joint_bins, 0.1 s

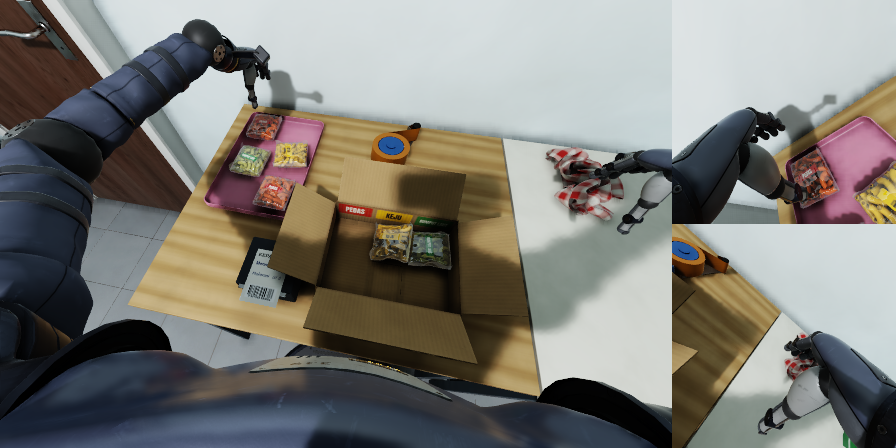R joints -14 140 -28 118 13 1 120, 450 -448 218, 0 0 -100, 100 0 0, 96, tips 15 -12 123, 21 106 124, 4 106 125, -13 107 122, -28 104 102. L joints 73 39 -70 63 57 -48 23, 757 291 170, 17 -2 -99, -98 9 -17, 86, tips 15 4 124, 21 -97 125, 4 -97 126, -12 -98 121, -27 -95 107. Torso joints 693. Base. Head 7 60. Camera 116 8 607, 50 6 -87, 12 -99 0

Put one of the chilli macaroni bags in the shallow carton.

129 128 128 128 128 128 128 255 128 128 128 128 128 128 128 128 128 128 128 128 128 128 128 126 126 129 120 131 133 121 228 128 128 128 128 128 128 128 128 128 128 128 128 128 128 128 128 128 128 128 128 128
